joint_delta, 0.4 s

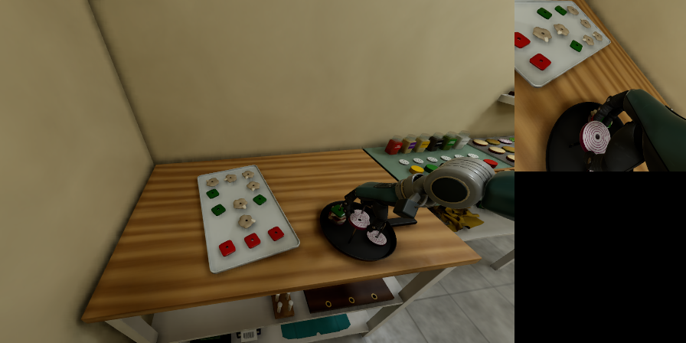R joints 39 115 -47 127 102 -37 2, 384 -364 968, -1 0 -100, 96 28 -1, 43, tips 15 17 124, 24 74 125, 6 76 125, -10 41 58, -21 41 53. Torso joints 638. Base. Head -14 37. Camera 135 -27 1373, 77 -19 -61, -25 -97 0

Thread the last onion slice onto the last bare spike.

R490497483506475522512485t501507499i499497500m500497499r500500500l501500500 B500500500
